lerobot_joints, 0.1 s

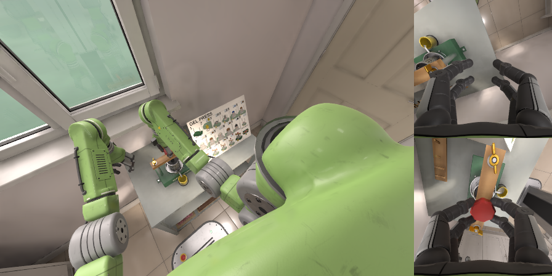R joints -9 -10 75 49 118 151 -66, 509 -128 235, 0 0 -100, -97 -22 0, 25, tips 19 -21 145, 18 21 145, -18 20 145, -18 -20 145. L joints -15 5 66 41 122 145 20, 549 75 235, 0 1 -100, 46 89 0, 35, tips 19 25 146, 18 -26 146, -18 -25 146, -18 26 146. Torso joints 774. Base. Camera 93 -45 852, 47 -36 -81, -61 -79 0
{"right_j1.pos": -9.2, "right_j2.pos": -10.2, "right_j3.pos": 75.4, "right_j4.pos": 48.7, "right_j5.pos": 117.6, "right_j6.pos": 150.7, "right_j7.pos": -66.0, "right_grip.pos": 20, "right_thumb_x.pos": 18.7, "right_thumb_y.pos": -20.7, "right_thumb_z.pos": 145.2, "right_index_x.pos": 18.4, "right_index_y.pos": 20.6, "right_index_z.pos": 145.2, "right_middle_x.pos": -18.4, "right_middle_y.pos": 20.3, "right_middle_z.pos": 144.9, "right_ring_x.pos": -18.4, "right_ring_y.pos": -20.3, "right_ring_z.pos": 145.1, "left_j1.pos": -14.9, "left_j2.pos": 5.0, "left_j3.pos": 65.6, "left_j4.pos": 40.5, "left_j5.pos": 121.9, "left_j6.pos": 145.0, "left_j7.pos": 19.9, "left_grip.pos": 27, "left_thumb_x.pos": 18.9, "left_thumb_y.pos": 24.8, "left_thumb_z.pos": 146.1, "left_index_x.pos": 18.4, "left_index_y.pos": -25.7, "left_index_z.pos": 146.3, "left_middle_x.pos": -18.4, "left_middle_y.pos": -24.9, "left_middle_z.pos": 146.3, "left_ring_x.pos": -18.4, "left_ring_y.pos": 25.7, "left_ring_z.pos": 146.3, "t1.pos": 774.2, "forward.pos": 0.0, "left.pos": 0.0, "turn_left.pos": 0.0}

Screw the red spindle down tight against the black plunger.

{"right_j1.pos": -9.1, "right_j2.pos": -9.5, "right_j3.pos": 72.6, "right_j4.pos": 51.4, "right_j5.pos": 116.4, "right_j6.pos": 152.3, "right_j7.pos": -36.9, "right_grip.pos": 8, "right_thumb_x.pos": 17.9, "right_thumb_y.pos": 3.0, "right_thumb_z.pos": 134.3, "right_index_x.pos": 18.4, "right_index_y.pos": -14.2, "right_index_z.pos": 127.2, "right_middle_x.pos": -18.4, "right_middle_y.pos": -13.5, "right_middle_z.pos": 128.0, "right_ring_x.pos": -18.4, "right_ring_y.pos": 14.4, "right_ring_z.pos": 127.2, "left_j1.pos": -15.0, "left_j2.pos": 4.9, "left_j3.pos": 64.9, "left_j4.pos": 41.1, "left_j5.pos": 122.4, "left_j6.pos": 144.3, "left_j7.pos": 20.5, "left_grip.pos": 28, "left_thumb_x.pos": 19.0, "left_thumb_y.pos": 24.9, "left_thumb_z.pos": 146.0, "left_index_x.pos": 18.4, "left_index_y.pos": -26.2, "left_index_z.pos": 146.2, "left_middle_x.pos": -18.4, "left_middle_y.pos": -25.0, "left_middle_z.pos": 146.2, "left_ring_x.pos": -18.4, "left_ring_y.pos": 26.3, "left_ring_z.pos": 146.2, "t1.pos": 778.6, "forward.pos": 0.0, "left.pos": 0.0, "turn_left.pos": 0.0}
